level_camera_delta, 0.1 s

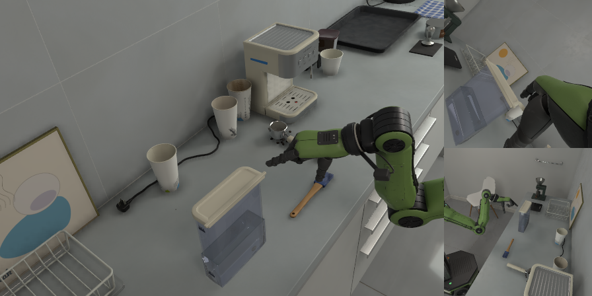R 94 605 661, -38 87 31, -90 -42 6, 72, tips 15 -12 123, 15 106 124, 6 44 74, -10 40 66. Camera 868, -7 62 78, 99 11 0

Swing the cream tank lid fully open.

R513539501500501502499t500500500i500500500m500500500r500500500
